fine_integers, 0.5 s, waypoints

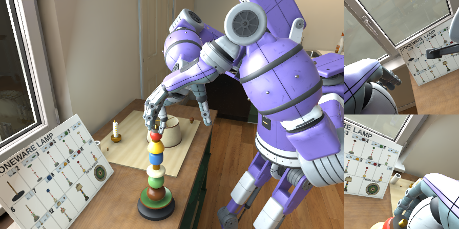R 480 4 337, 1 0 -100, 41 -91 0, 25, tips 13 26 124, 24 65 125, 6 67 125, -11 43 56. L 493 230 482, 0 0 -100, -91 42 -1, 96, tips 15 12 123, 21 -106 124, 4 -106 125, -13 -107 122. Base. Camera 675 669 722, -31 -84 -44, -94 34 3
48049,442,33748,30686,6590,119,2460,1262,2620,12404,2370,6505,12505,569,6656,12498,-1069,4318,5589,49261,22982,48197,-16908,26452,-78,9600,1506,1202,12308,2107,-10567,12423,399,-10621,12530,-1252,-10690,12154,0,0,0

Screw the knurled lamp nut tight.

48193,415,33770,28985,12158,19,3310,1220,2084,12423,2333,6999,12519,565,7094,12516,-973,4173,5690,49306,22956,48172,-16911,26455,-68,9600,1506,1202,12308,2107,-10567,12423,399,-10621,12530,-1252,-10690,12154,5,-2,-1
